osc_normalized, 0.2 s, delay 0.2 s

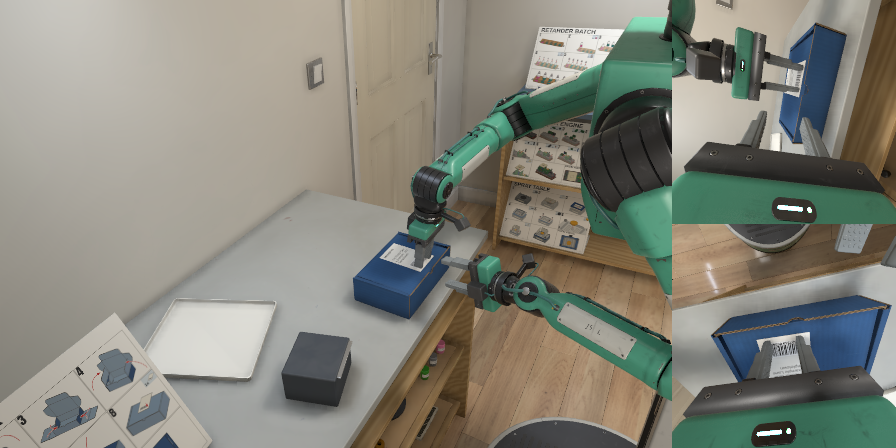R 484 -24 900, 9 0 -100, 2 100 0, 35. L 386 52 938, 94 -26 -21, -21 2 -98, 50. Base. Camera 59 956 1649, 49 -71 -52, -85 -53 -7

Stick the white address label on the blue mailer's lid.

[-0.017, -0.111, 0.171, 0.000, 0.000, 0.000, 0.10, -0.012, 0.196, 0.064, 0.000, 0.000, 0.000, -0.45, 0.000, 0.000, 0.000]
